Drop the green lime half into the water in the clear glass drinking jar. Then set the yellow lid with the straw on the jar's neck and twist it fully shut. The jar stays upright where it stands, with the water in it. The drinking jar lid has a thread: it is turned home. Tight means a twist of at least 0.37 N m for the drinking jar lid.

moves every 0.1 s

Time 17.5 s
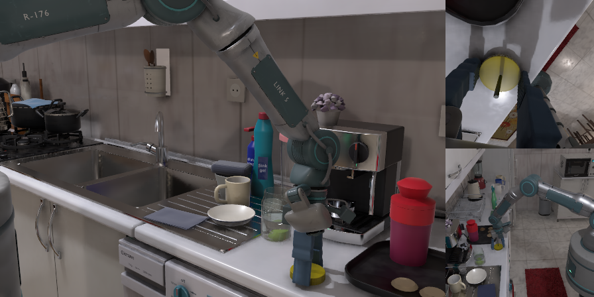C512 R538612450494599488456486411068e479480435

hold
hold
hold
R499487500
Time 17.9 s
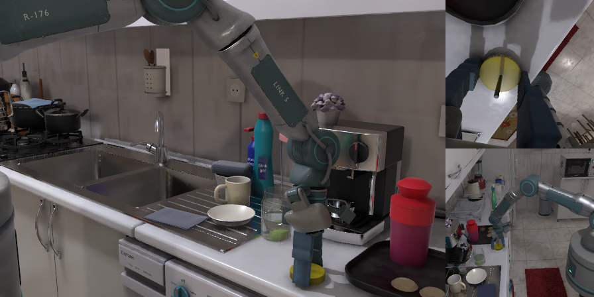C512 R538612450494599488456486411068e479480435

R499475500
R498461500
R497453500
R498448505
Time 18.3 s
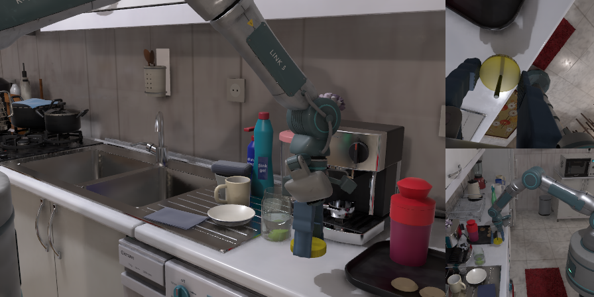C512 R538595450494599488456487411068e475469433

R497450512500498501500
R495460526500494501500
R493471539500490500500
R492482548500488500500
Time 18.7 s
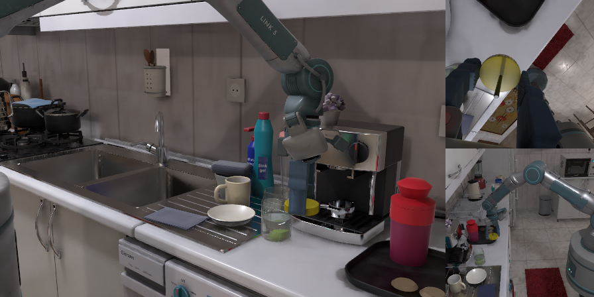C512 R536580463495599488465487407068e469460437

R492488550500488500500
R491492550500488500500
R491491550500488500500
R491491550501488500500
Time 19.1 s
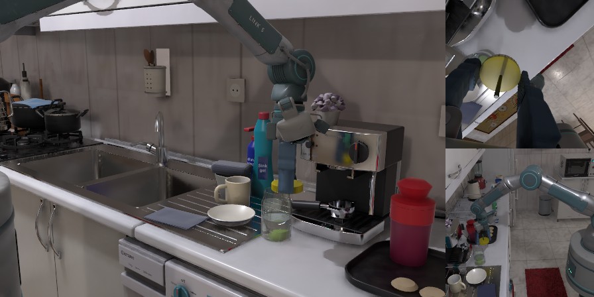C512 R533577485497599486483486403068e465463449

R492494547501489500500
R494503533501492500500
R496511518
R498509506501499499500
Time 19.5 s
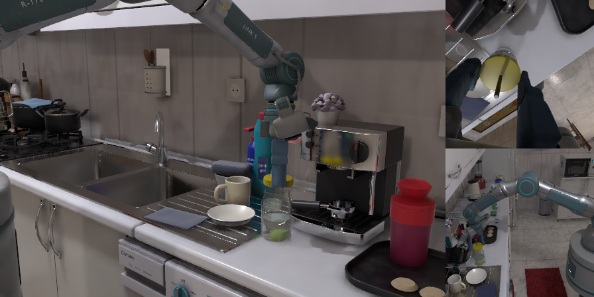C512 R531579497498599486492486401068e464469456

hold
R498498499
R498498500500500500500
hold
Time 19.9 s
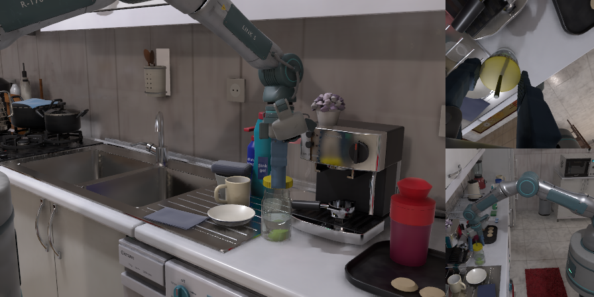C512 R531579497499599487492487401068e463469456

hold
R498504498
R498508497
R498509498
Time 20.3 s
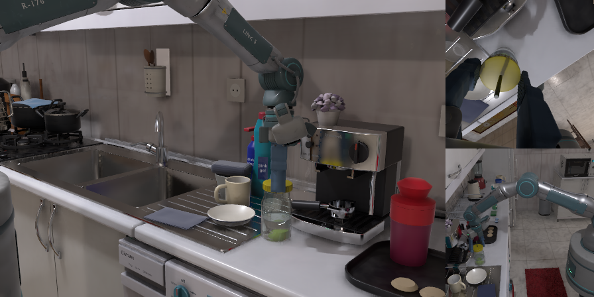C512 R531582497499599487492487401068e464470457

R498507499
R498507499
R498507499
R498506499499500500500
